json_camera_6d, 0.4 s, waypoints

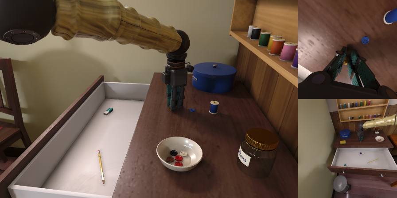R 102 16 803, 4 89 46, 32 42 -85, 16. Camera 1260, 0 -89 -45
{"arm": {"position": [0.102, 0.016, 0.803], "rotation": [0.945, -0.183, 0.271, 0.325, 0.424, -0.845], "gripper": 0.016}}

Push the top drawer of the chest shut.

{"arm": {"position": [0.101, 0.017, 0.804], "rotation": [0.945, -0.182, 0.271, 0.324, 0.425, -0.845], "gripper": 0.037}}
